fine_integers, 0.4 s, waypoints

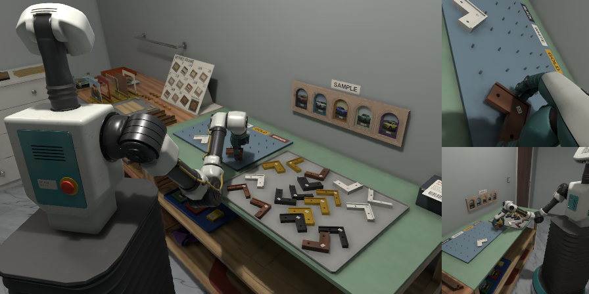R 594 -308 50, 2 1 -100, 99 11 3, 69, tips 15 7 124, 24 90 125, 6 91 125, -10 42 56, -22 42 51. Base. Camera -634 -544 754, 85 21 -47, 21 -98 -6
59358,-30824,5022,20879,23312,375,6878,1498,664,12427,2382,9030,12518,603,9055,12498,-998,4243,5583,-2203,4173,5068,0,0,0

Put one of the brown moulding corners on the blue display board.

59226,-30849,4532,20882,23297,337,5379,1736,4413,11701,2271,7049,12417,552,7162,12200,-1043,4190,5649,-2172,4172,5057,0,-2,-1
